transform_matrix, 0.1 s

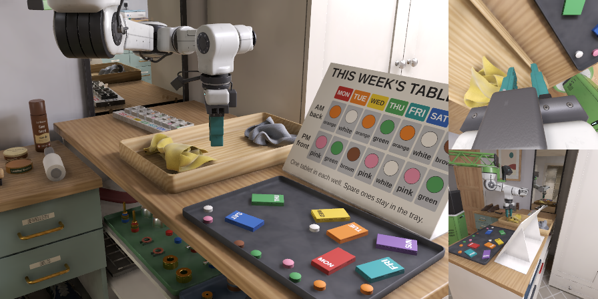R 528 -171 113, 0 1 -100, -81 -59 -1, 29. Base. Camera -364 -707 464, 81 47 -34, 50 -87 0
matrix: 0.589 -0.808 0.004 0.528 -0.808 -0.589 0.006 -0.171 -0.003 -0.007 -1.000 0.113; gripper: 0.029
base: 0.000 0.000 0.000

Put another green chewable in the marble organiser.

matrix: 0.673 -0.740 -0.004 0.484 -0.740 -0.673 0.002 -0.218 -0.004 0.001 -1.000 0.113
